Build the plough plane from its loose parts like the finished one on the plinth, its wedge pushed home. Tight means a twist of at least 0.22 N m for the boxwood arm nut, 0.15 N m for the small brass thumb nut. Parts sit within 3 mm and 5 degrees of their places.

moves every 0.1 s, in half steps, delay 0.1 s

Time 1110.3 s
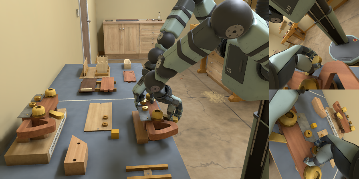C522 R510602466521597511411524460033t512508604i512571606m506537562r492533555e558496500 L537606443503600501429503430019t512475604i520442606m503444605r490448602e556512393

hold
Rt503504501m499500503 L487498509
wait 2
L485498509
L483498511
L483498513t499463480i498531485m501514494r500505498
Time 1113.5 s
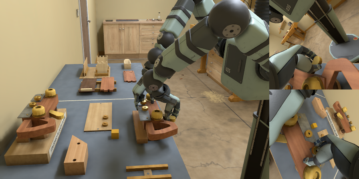C522 R510602465522597511411524460037t514506605i512575606m506536561r492533555e559496500 L535606445502600502428502430023t510478605i516442606m504444605r490449603e556512393

R512508503t502495500i501505499 L502500496500498500500t500501500r499499500
R512502503t500497499 Li500499500m500500499r500499500
R510496503t498500499i500500499 Lt500503500i500498500m500498500r500497500
R504490500t497501500i500498500 L502500500500498500500t501507500i500494500m500493500r500492500
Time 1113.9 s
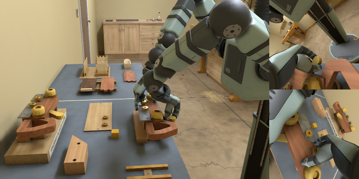C522 R511602466521597511411524460047t516500605i513582605m505537564r492533555e559495500 L535606445502600502429503430026t510480605i516440606m504443605r490448603e556512393

R500484500 L504498500t502506500i501495500m500492500r500490500
R496482500i500497501m500500498 L510496499500502500500t502503500i502498500m500495500r500491499
R496484502t499501500 L516494497500504500500i502501499m499500500
R498486504m501499498 L522492493500504500500t501499500i501502500r500498500
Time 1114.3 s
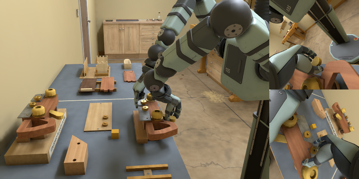C522 R510599465522597511412524460045t513501605i513579605m505537564r492533555e561494501 L537605444502600502429503430038t512485605i517435606m504435605r490437602e556511392

R500484506i500499500 L523488487m500501500e513492485
R501474508 L517486489i500501500e511494485
R501462510m500500499 L508482495
R501456514 L504474494
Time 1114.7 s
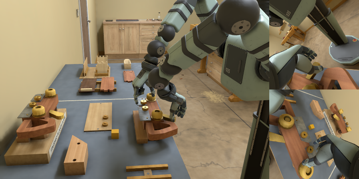C522 R510594467522597510412524460043t513501605i513578605m506536563r492533555e563492503 L540603442502600502428503431035t512484605i518437605m504437605r490436602e559509390

R501454516 L502464492
R501454516 L503456490
R501458512 L505452488
R501468508 L505454488
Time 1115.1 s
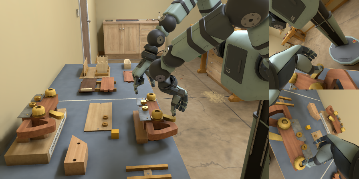C522 R510584470522597510412524460043t513501605i513578605m505537562r492533555e568487507 L540595440502600502428502431035t512484605i518437605m504437605r490436602e563505388

R500480506 L503458490
R500492504 L501470492
L500482496
L502492498
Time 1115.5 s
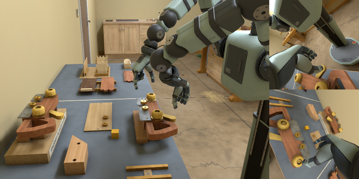C522 R510581470522597510412524460043t513501605i513578605m505537562r492533555e570486509 L540587437502600502428502431035t512484605i518437605m504437605r490436602e568501385

hold
hold
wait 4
L504500502
hold
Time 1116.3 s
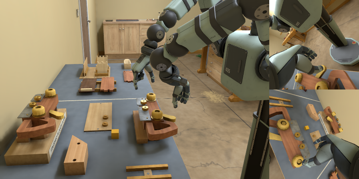C522 R509581470522597510412524460043t513501605i513578605m505537562r492533555e570486509 L540587437502600502428503431035t512484605i518437605m504437605r490436602e569500385

hold
hold
R505498512498498502500 L498498496500490500500
R508494527498496504500 L493496488500476500500
R515490549496494508500 L485492477498458500500
